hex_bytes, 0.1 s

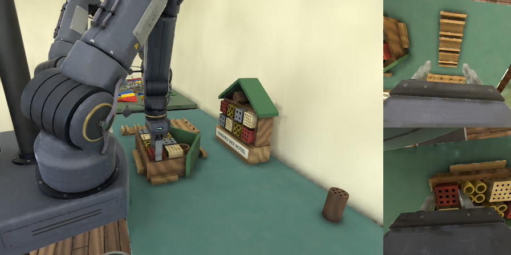R -104 335 643, 0 100 0, -37 0 93, 55. L -202 263 1052, 0 100 0, -38 1 93, 80. Base. Camera 1201, 2 35 94, 100 -4 0

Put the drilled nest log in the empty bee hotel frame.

8027FF7FB80080080068D800800800800800800453800800800
